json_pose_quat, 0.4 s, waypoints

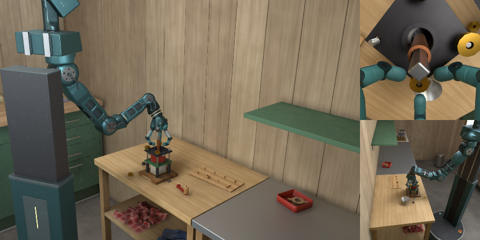R 456 -292 1002, 0 -1 -100, 23 97 -1, 45, tips 0 -31 136, 26 15 137, -27 16 137. Base. Camera -1236 -938 1766, 90 28 -33, 31 -95 2
{"arm": {"position": [0.456, -0.292, 1.002], "rotation": [0.001, -0.115, -0.993, 0.004], "gripper": 0.045, "thumb": [0.000, -0.031, 0.136], "index": [0.026, 0.015, 0.137], "middle": [-0.027, 0.016, 0.137]}, "base": [0.000, 0.000, 0.000]}

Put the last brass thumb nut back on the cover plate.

{"arm": {"position": [0.452, -0.260, 1.027], "rotation": [0.000, -0.104, -0.995, 0.004], "gripper": 0.046, "thumb": [0.000, -0.030, 0.136], "index": [0.026, 0.016, 0.137], "middle": [-0.028, 0.016, 0.137]}}
